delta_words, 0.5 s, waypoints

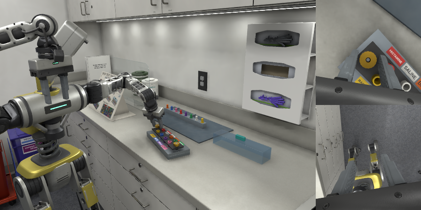R -314 204 740, 0 100 0, -63 0 -77, 47. L -22 540 1307, 21 93 32, 84 0 -55, 37. Base. Camera 610, -1 31 95, 100 4 0

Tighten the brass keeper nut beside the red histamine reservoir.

R right 0 tipaway 0 L right 1 down 1 tipnear 15 tipleft 9 B500500500
